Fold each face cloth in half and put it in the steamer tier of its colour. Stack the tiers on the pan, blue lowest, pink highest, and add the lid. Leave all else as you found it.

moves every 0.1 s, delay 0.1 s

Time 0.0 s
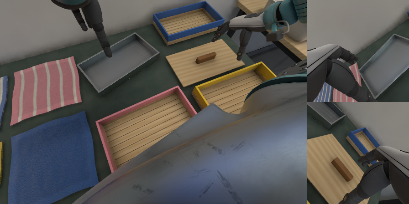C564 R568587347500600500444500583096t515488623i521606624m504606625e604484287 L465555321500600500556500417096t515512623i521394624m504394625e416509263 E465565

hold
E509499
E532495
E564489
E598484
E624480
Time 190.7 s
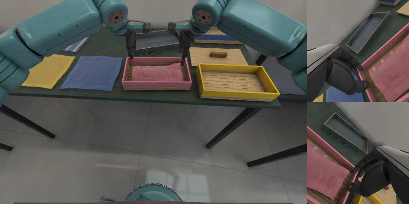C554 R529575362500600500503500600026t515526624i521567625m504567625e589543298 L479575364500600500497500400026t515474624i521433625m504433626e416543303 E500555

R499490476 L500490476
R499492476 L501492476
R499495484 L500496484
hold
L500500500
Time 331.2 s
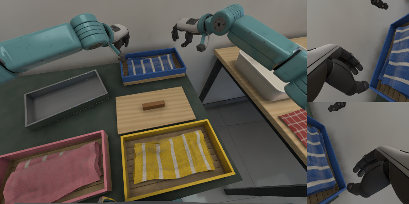C554 R530580390493590544427465559028t515525624i521568625m504568625e591553296 L467580378490590543455534417028t515475624i521432625m504432625e400547296 E500555

R504504501505488496500 L497504498502512506500
R504504501505488495500 L497504498503512506500
R503504500505488495500 L497504499503512506500
R503504501505488494500 L497504499502512507500
R502505501505488493500 L497505499501511507500
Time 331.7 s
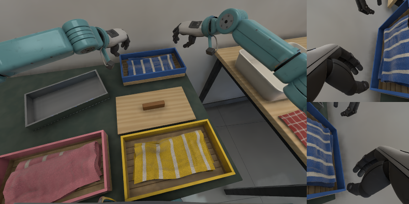C554 R532582390490586550413468538028t515525624i521568625m504568625e590555296 L465582377490586549435531431028t515475624i521432625m504432625e396545293 E500555

R502506501505489493500 L497506500501511508500
R502506501505489493500 L497506500502511508500
R503506501505489493500 L498506500502511508500
R502507501504489493500 L498507500501510508500e499490500
R502507502504490493500 L497507501501510508500
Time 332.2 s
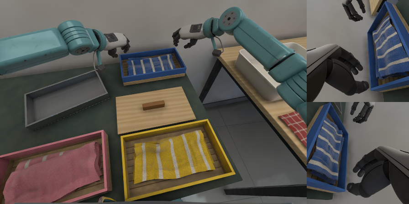C554 R533585391490583555404477517028t515525624i521568625m504568625e586555297 L464585377488583554418522447028t515475624i521432625m504432625e394542293 E500555

R502507502505490494500 L498507501501510507500
R502508502505490494500 L498507500501510507500
R502508502504491494500 L498507501501509507500
R501507501504492494500 L498507501501509507500
R501507501503492495500 L498508501501509506500
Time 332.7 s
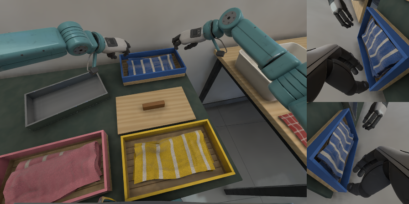C554 R534588392489580559401487499028t515525624i521568625m504568625e583555299 L463588378487580558409513461028t515475624i521432625m504432625e395539293 E500555

R501507502503492495500 L498507501501508506500
R501506502503493495500 L499507501501507505500
R501506502503494495500 L499507501501507505500
R501506501503494496500 L499505501501506504500
R500505501502495497500 L499504501501505504500
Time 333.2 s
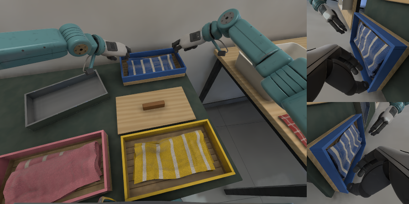C554 R534592393488577562401497484028t515525624i521568625m504568625e577554301 L462592378487577562403503477028t515475624i521432625m504432625e396537294 E500555

R500503501501497498500
L500501500
hold
hold
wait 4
R500501500 L500502500
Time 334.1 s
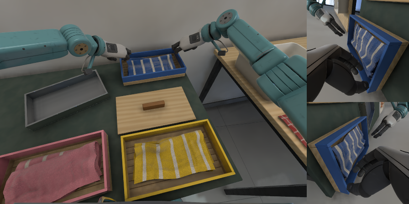C554 R534593393487577563402500481028t515525624i521568625m504568625e576553301 L462593379487577563402500480028t515475624i521432625m504432625e396537295 E500555

R500503500 L499504499
R500505500 L500506499
R500506500 L500506500
R500506500 L500506500
R500506500 L500506500
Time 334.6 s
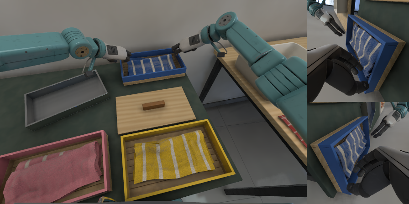C554 R535595393487577563402500480028t515525624i521568625m504568625e575555301 L462596378487577563402500480028t515475624i521432625m504432625e396539295 E500555

R500506500500499500500 L500506500
R500506500 L500506500
R499505500 L499506500
R500506500 L499506500
R500506500 L500506500
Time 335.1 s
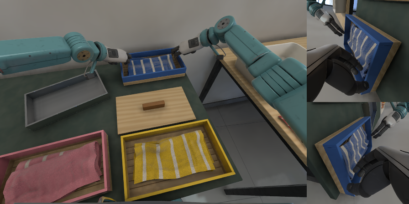C554 R534599393487577563402500480028t515525624i521568625m504568625e573555301 L461599378487577563402500480028t515475624i521432625m504432625e397541295 E500555

R500506500 L500506499
R500506500 L500505499
R500506500 L500505500
R500505501 L500506500499500501500
R500505501 L500506500
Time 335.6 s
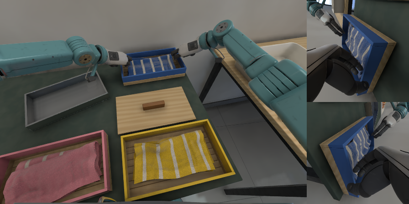C554 R534602393487577563402500480028t515525624i521568625m504568625e572556301 L462602378487577563402500480028t515475624i521432625m504432625e397542295 E500555

R500505500 L500506500500500500500
R500506500 L500506500e501500501
R500506500 L500506500
R500506500 L500505500
R500506500 L500506499
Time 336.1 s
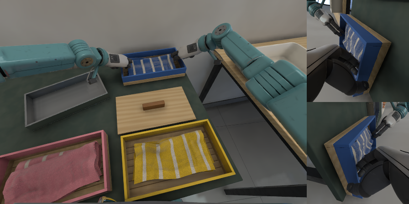C554 R534604393487577563402500480028t515525624i521568625m504568625e570557301 L461605378487577563402500480028t515475624i521432625m504432625e398543295 E500555

R500506500 L500506500
R500505500 L500505500
hold
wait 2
Rt500504500i500497500m500495500 Lt501495500i500503500m500504500
Rt500505500i500496500 Li500504500m500505500
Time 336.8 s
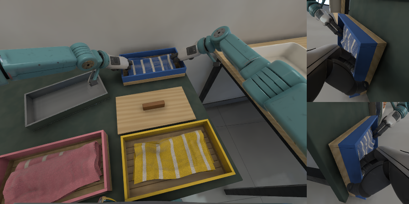C554 R534606393487577563402500480028t515525624i521568625m504568625e569557302 L461607378487577563402500480028t515475624i521432625m504432625e398544295 E500555

Rm500495500 Lt500495500m500505500
Rt500504500i500496500m500495500 Lt500496500i500504500m500505500
Rt500503500i500496500m500495500 Lt500496500i500504500m500505500
Rt500503500i500496500m500495500 Lt500496500i500504500m500505500
Rt500503500i500496500m500495500 Lt500496500i500504500m500505500
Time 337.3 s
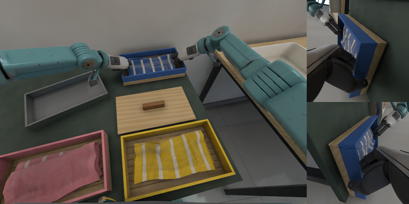C554 R534606393487577563402500480014t515531624i521562625m504560625e569557302 L461607378487577563402500480014t515468624i521438625m504440625e398544295 E500555

Rt500503500i500496500m500495500 Lt500496500i500504500m500505500
Rt500504500i500496500m500494500 Lt500496500i500504500m500505500
Rt500504500i500496500m500499499 Lt500496500i500504500m500506500
Rt500504500i500496500 Lt500496500i500505500m500500499
Rt500499500i500495500 L499501500t500501500i500505500
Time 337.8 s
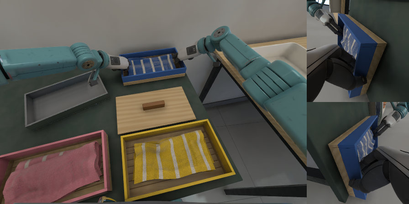C554 R534606393487577563402500480005t515536624i521556625m504556626e569557302 L462606378487577563402500480005t515464625i521444625m504445627e398544295 E500555

Rt500502499i500499499m501498499 Lt500497499i500502500m500503499
Rt501511496i499493497m501494498 Lt501487496i499507497m500508498
Rt502521492i499487494m501491497 Lt502477491i499513493m501511496
Rt503524490i499484493m500490496 Lt503473489i499516492m501512495
hold
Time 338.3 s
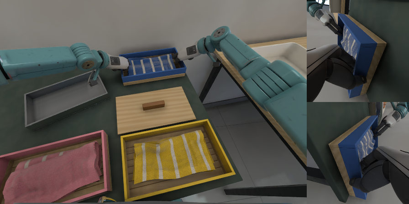C554 R534606393487576563402500480001t515538624i522554625m504555625e569557302 L461607378487577563402500480001t515462624i522446625m504445626e398544295 E500555

Lt503475489i498516493
Rm501491495 Lm501512494
hold
hold
hold
R500500500
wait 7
R500496500 L500496500
R501492499 L500492499
R501488498 L501488498
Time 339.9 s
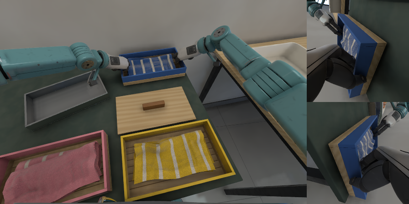C554 R534605393487577563402500480001t516538623i522554625m504555625e571557301 L461605377487577562402500480001t516461624i521445625m505445626e398543295 E500555

R501487496 L501486496
R502486493 L501485495
R502486490500501500500e527502492 L500485494500501500500
R502484486500502500500e531501490 L500484492500502500500
R502483483500503500500 L500484491500503500500
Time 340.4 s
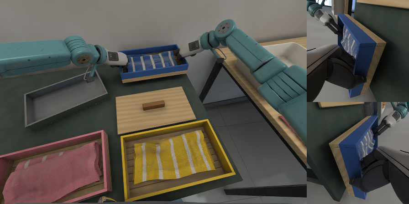C554 R535598389488577563402500481001t516538624i522554625m504555625e582558298 L462598375488577563402500481001t516462624i521445625m505445626e395540293 E500555

R502485481500504500500 L500486492500504500500
R503488481500504500500m501490495 L500488493500504500500
R502491482500504501500 L500491493500504500500
R502493483500504501500 L500492494500504500500
R502494483500504500500 L500494495500504500500
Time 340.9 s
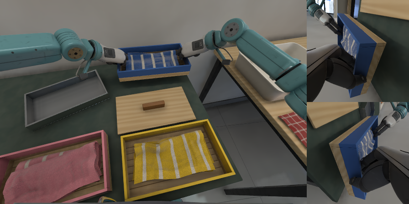C554 R536593380492577564401500488001t516538624i522554625m504555625e593559293 L462593371492577564401500488001t516462624i521446625m505445626e392537292 E500555

R502495483500505500500 L500495496500505500500
R501496483500505500500 L500495497500505500500
R501497483500505500500 L500496498500505500500
R501497483500506500500 L500497498500505500500
R501498484500506500500e513496491 L500498498500505500500e499500500
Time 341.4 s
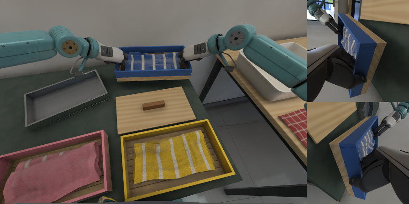C554 R537591370499577564400500498001t516538624i522554625m505555625e604559286 L462591369499577564400500498001t516462624i521446625m505445626e391536290 E500555

R501498490e509496494 L500499499500504500500e500499500
hold
Lt504475489
hold
L500499499
hold
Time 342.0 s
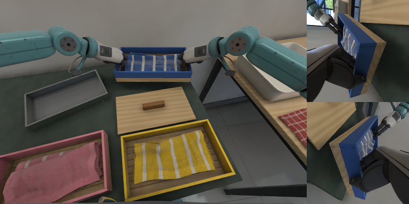C554 R537590368501576564400500501001t516538624i522554625m505555625e606558284 L463591369501577564400500502001t516462624i521446625m505445626e391536290 E500555

B500500501
B500500502
B500500503
B500501503
Rm500489494 B499501503
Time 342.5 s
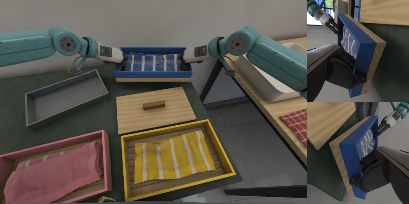C554 R537590368501576564400500501001t516538624i522554625m505555625e605558285 L463591369501577564400500502001t516462624i521446625m505445626e390536290 E500555

B499500504
R500499499 B500500505
B500501506
B500501506
B499501506
